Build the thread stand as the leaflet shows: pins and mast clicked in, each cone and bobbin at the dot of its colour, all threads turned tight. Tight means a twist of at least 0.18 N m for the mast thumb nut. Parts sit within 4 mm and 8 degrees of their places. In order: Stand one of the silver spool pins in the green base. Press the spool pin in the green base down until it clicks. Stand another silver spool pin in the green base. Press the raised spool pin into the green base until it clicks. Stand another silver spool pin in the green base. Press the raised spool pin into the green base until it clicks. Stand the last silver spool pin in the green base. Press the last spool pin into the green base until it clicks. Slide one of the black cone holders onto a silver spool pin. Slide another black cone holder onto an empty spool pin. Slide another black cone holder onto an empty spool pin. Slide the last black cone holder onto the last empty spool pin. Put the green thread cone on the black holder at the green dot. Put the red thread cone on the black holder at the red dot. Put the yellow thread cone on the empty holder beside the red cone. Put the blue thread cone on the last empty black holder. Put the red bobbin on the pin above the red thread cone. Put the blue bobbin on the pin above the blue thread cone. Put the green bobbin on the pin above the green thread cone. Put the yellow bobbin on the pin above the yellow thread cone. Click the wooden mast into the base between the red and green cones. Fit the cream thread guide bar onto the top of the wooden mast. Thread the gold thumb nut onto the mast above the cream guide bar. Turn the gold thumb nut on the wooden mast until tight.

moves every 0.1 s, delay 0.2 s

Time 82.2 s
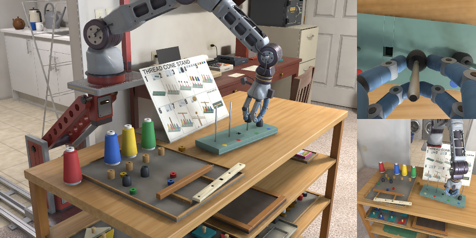C518 R572618609483597515569501573021t519482646i518519647m482507642r482494642e513500631

R500510500
hold
hold
hold
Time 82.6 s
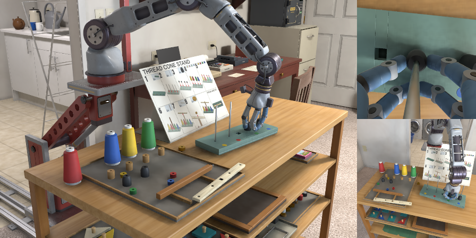C518 R572625609484598515569501573021t519482646i518519647m482507642r482494642e515505631

Rt500506498i500491497m500498499r500502499
Rt500500499i500499500m500499500r500501500
Rt500499500i500501500m500501500r500499500
hold
Rt500499500i500501500m500501500r500499500
Rm500502500r500498500
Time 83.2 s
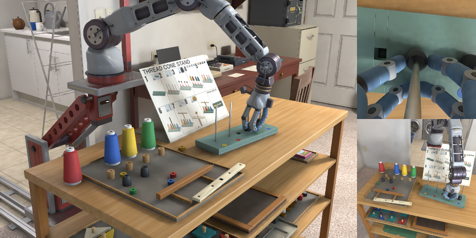C518 R572625609484598515569501573025t519480646i518521647m482508642r482493642e515505631

Rt500495500i500505500m500506501r500494501
Rt500494500i500505500m500512503r500487503
Rt500496500m500513503r500487503
Rt500499500i500501500m500511503r500489503
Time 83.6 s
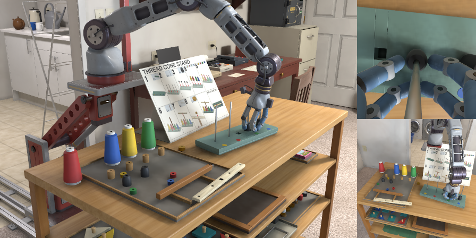C518 R572625609484598515569501573031t519477647i518524647m482511643r482489643e515505631

hold
Rm500504501r500496501
R500496500
R500490500
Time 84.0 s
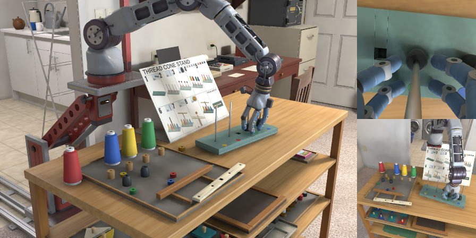C518 R572625609484598515569501573035t519474647i518526647m482524646r482476646e515505631

R500481500t500498500i500502499m500503500r500497500
R500471500
R499468496i500501500
R498472487
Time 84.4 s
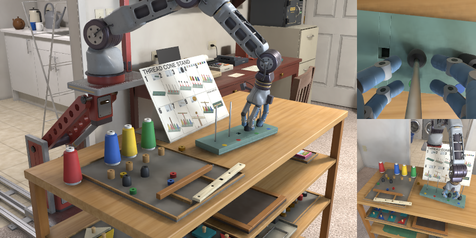C518 R572620609484598515569501573037t519473647i518527647m482526647r482474647e514502631

R495479473
R492483459
R488487449
R485491446
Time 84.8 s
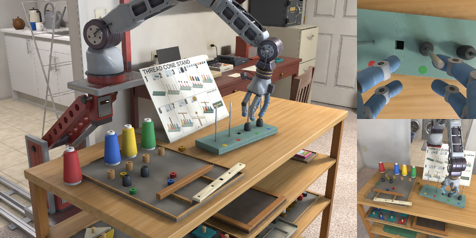C518 R570610602484598514569501573039t519472647i518527647m482528647r482473647e510496630

R482492446
R479494446
R476496447
R473498448
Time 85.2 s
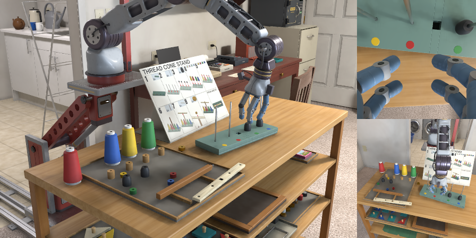C518 R564606581484598515569500573039t519472647i518527647m482528647r482473647e505498619

R470498450
R467500452
R464501455
R461502458
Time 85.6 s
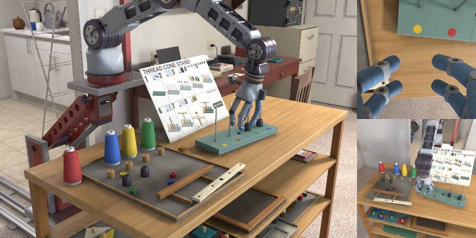C518 R552605561484598515569500573039t519472647i518527647m482528647r482473647e499502608

R457502461
R455503464
R453504467
R451505470
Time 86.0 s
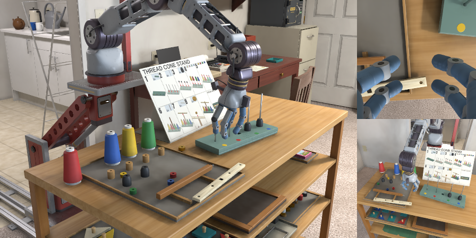C518 R536605544484598515569500573039t519472647i518527647m482528647r482473647e490502599

R449506474
R447507477
R446508480
R445510483
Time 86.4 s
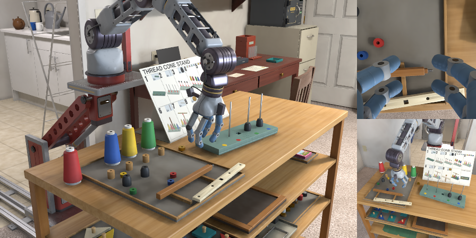C518 R515608533484598515569500573039t519472647i518527647m482528647r482473647e480500592

R445512486
R445514489
R450518492
R458521495
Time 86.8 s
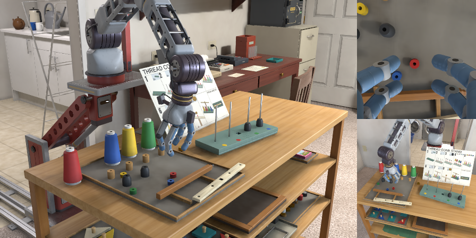C518 R493612527484598515569500573039t519472647i518527647m482528647r482473647e469496587

R471520497
R485517498
R495511499
hold
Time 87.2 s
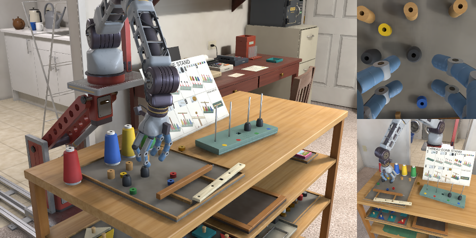C518 R478620526484598515569500573039t519472647i518527647m482528647r482473647e461497583

R500501500
hold
hold
R500504500
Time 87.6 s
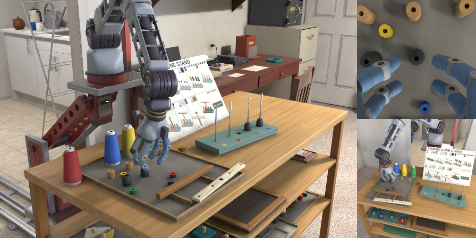C518 R477622525484598515569500573039t519472647i518527647m482528647r482473647e460498582

R500509500
R500516500
R500519500
R500518500
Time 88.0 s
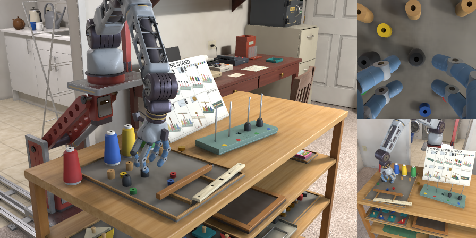C518 R477624525484598515569500573039t519472647i518527647m482528647r482473647e461499582

R500513500
R501507500
hold
hold
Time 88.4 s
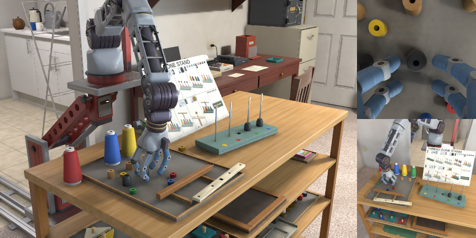C518 R477631525484598515569500573039t519472647i518527647m482528647r482473647e461504580

Rt500502500i500498500m500498500r500502500
Rt500505500i500494500m500495500r500505500
Rt500508500i500491500m500492500r500508500
Rt500505500i500495500
Rt500505500i500494500m500495500r500505500
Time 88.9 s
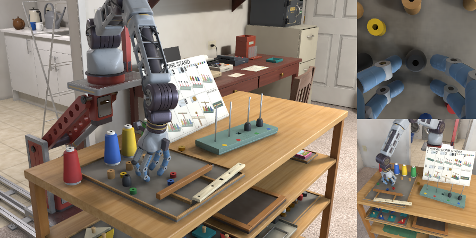C518 R478631525484598515569500573032t519476647i518524647m482525647r482475647e462504580

Rt500501500i500499500m500495500r500505500
Rt500504498i500493497m500495498r500505498
Rt500509497i500486495m500490496r500510496
Rt500512495i500482493m500487494r500513494
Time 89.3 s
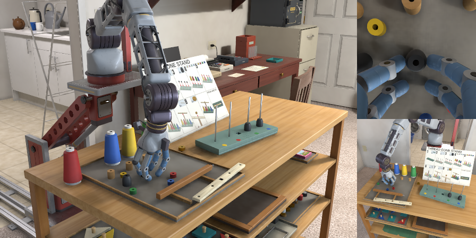C518 R478631525484598515569500573024t519480647i518520647m482518647r482482647e462504580

Ri500484494
Rt500513496i500483494m500493498r500507498
Rt500512496
hold
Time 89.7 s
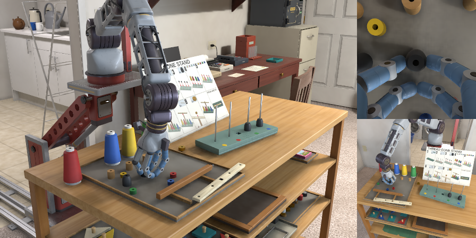C518 R478631525484598515569500573021t519481646i518519646m482507642r482494642e462504580

hold
R500493500
R501483500
R505469504
R511459510
R520454518
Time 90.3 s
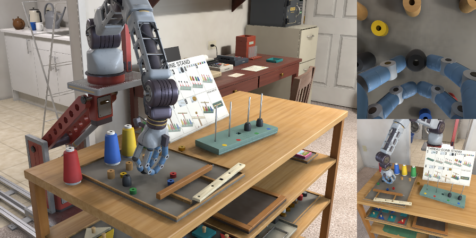C518 R478626525484598515569500573021t519481646i518519646m482506642r482494642e461502581

R528456523
R534461529
R537465532
R540469534
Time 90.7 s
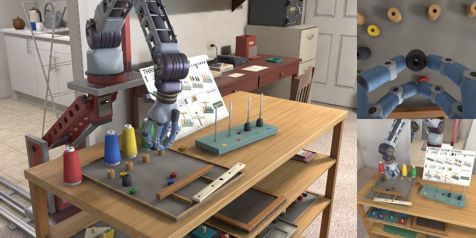C518 R487609533484598514569500573021t519481646i518519646m482506642r482494642e464490589

R541473535
R542476536
R542478537
R544481537
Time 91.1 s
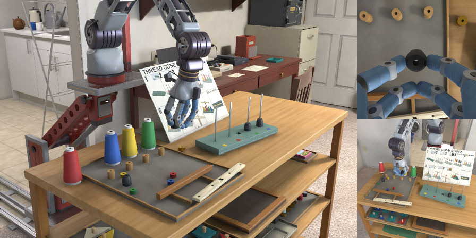C518 R503597546484598514569501573021t519481646i518519646m482506642r482494642e470480599

R544483537
R544485538
R544486538
R545487539
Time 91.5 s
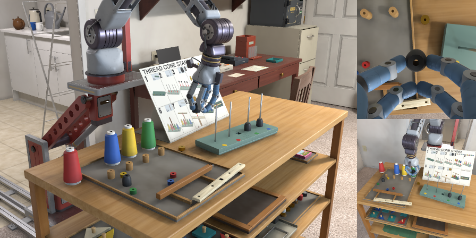C518 R521589561484598514569501573021t519481646i518519646m482506642r482494642e478475609

R545490538
R545493539
R545497538
R540502535
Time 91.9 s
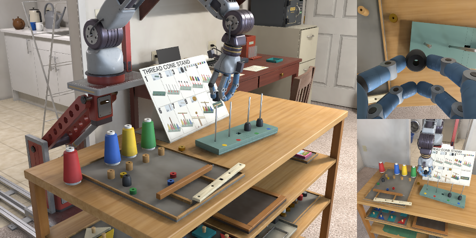C518 R539585576484598514569501573021t519481646i518519646m482506642r482494642e486475618

R533507528500501500500
R520510517
R510511508
R502508502
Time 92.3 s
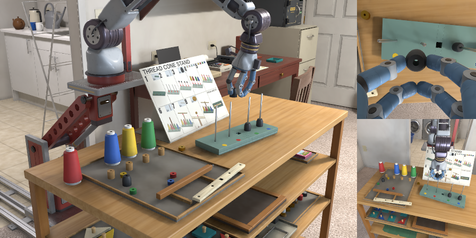C518 R555586588483598514569501572021t519481646i518519646m482506642r482494642e495478625

hold
R500500500
hold
hold
R497501502
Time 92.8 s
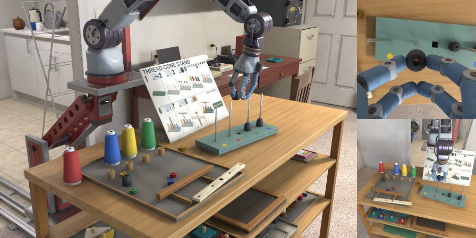C518 R556588589484598515569501572021t519481646i518519646m482506642r482494642e497480625

R494503505
R493503507
R493503507
R495503505
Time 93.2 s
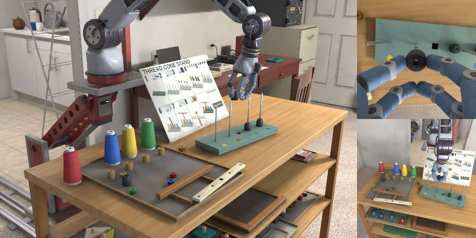C518 R554589591484598514569501572021t519481646i518519646m482506642r482494642e496480626

R496504503
R498503502
R499503501
R500504500
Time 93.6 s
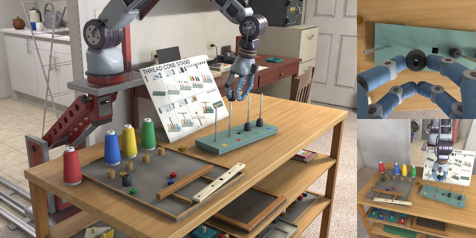C518 R553590593484598515569501572021t519481646i518519646m482506642r482494642e495478627

R500505500
R500505500
R500505500
hold
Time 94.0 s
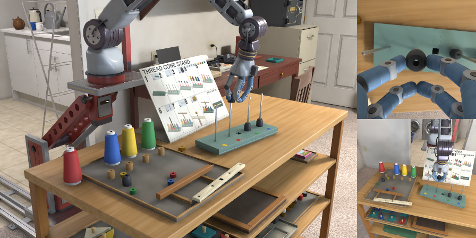C518 R552592593484598515569501572021t519481646i518519646m482506642r482494642e496479626

hold
R500500500
hold
hold
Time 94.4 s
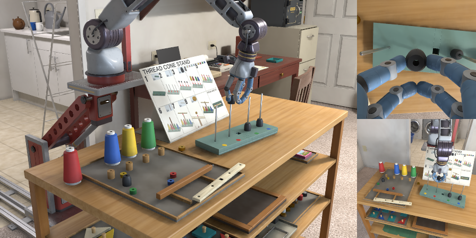C518 R552593593484598515569501572021t519481646i518519646m482506642r482494642e496479626

R500506500
R500513500
R500526500
R500534500
R499542500
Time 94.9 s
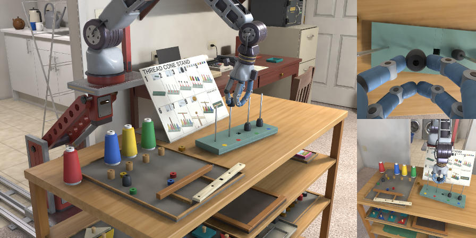C518 R552596593483598515569501572021t519481646i518519646m482506642r482494642e497480626

R499542500
R499540500
R500535500
R500529500
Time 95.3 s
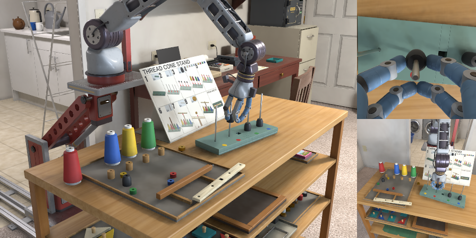C518 R552613593483597515569501572021t519481646i518519646m482506642r482494642e501488623

R500523500
R500515500
R500510500
hold
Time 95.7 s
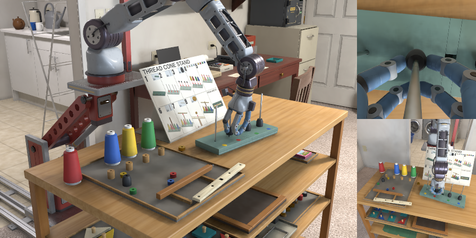C518 R552624593483598515569501572021t519481646i518519646m482506642r482494642e505496620

hold
hold
hold
Rt500506498i500491497m500498499r500502499
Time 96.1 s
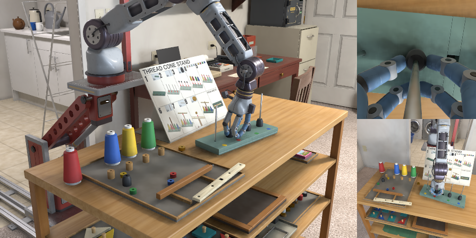C518 R552625593483598515569501572021t519481646i518519646m482506642r482494642e505498620

Rt500499500i500499500m500499500r500501500
Ri500501500m500501500r500499500
hold
Rt500500499i500501500m500501500r500499500
Rt500499500i500501500m500502500r500498500
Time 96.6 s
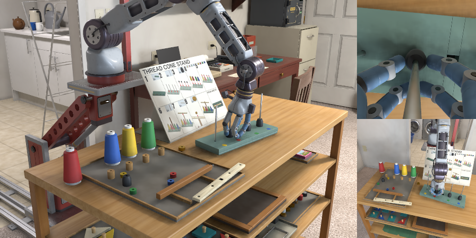C518 R552625593484598515569501572025t519479646i518520647m482507643r482493643e505497620

Rt500495500i500505500m500506501r500494501
Rt500494500i500506499m500513502r500487502
Rt500496500i500504500m500513503r500487503
Rt500499500m500511502r500489502
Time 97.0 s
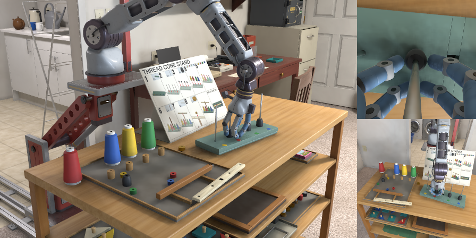C518 R552625593484598514569501572031t519476646i518523647m482511643r482489643e505497620

R500496500m500506502r500494502
R500490500t500501500m500504501r500496501
R500477500t500502500i500498500m500501501r500499501
R500463500t500505499i500492498m500493498r500507498
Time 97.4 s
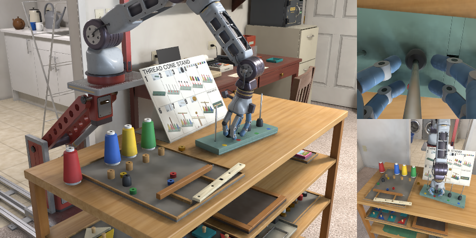C518 R552624593484598514569501572036t519474646i518526647m482524646r482476646e505497620

R500451500t500501500i500499500m500499500r500501500
R500446500t500503500i500495499m500495499r500505499
R500450499t500499501i500502501m500503501r500497501
R499458498
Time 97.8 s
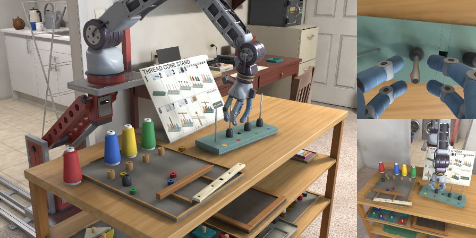C518 R552609593484598514569501572029t519477646i518522646m482521646r482479646e501489623

R493469493501498500500
R482477484501495500500i500502500
R471485472500493500500i500501500
R463491465500491501500
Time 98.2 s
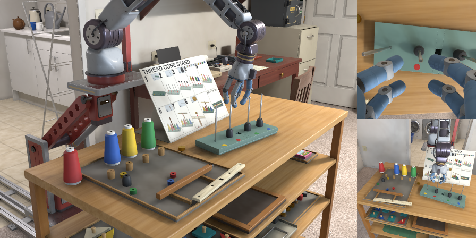C518 R551594592484598514569501573030t519476647i518523647m482523646r482477646e496479625

R459496461500489501500
R458499459500489500500
R457501459500489500500
R457503459500489500500
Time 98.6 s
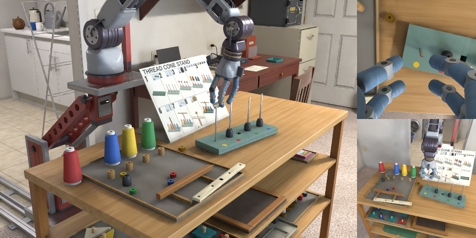C518 R535590577482598513558500582031t519476647i518524647m482524646r482477646e488475620

R457506460500489500500
R458507460499489500500
R458508459499489500500
R458509460499489501500
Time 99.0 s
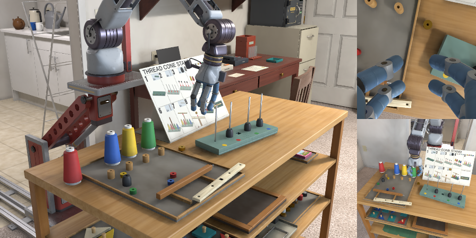C518 R520591563481598511546499589031t519476647i518524647m482524646r482476646e479474613

R458511460500489501500
R459512461500489500500
R458514460500490500500
R458515461499490500500
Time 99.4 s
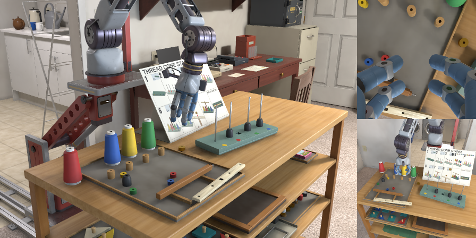C518 R500595545480598507530499595031t519476647i518524647m482524646r482476646e472476604

R459518461499490500500
R460520462499490500500
R462524463499490500500
R463528465500490500500
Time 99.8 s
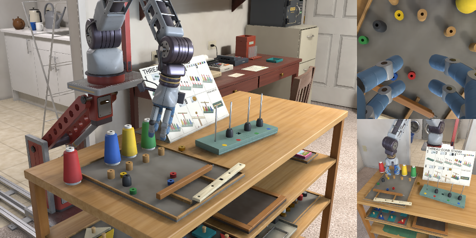C518 R483602530480598504517499599031t519476647i518524647m482524646r482476646e464481595

R468532470500492500500
R476535477499494500500
R485530486499496500500
R493523493
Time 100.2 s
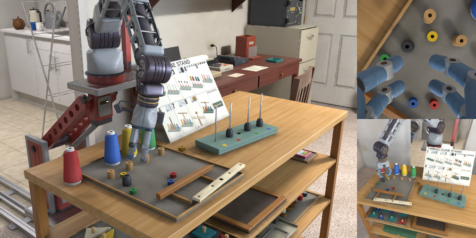C518 R469613517480598502504499600031t519476647i518524647m482524646r482476646e457491585

R498513498
hold
hold
hold
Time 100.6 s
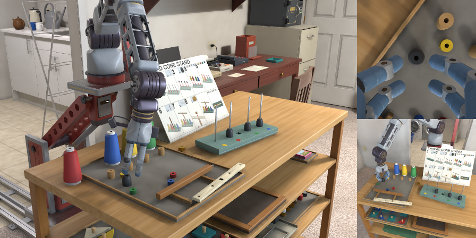C518 R466622514480598501502499600031t519476647i518524647m482524646r482476646e456498581

R500500500
R500501500
R500505500
R500509500
R500515500
R500519499
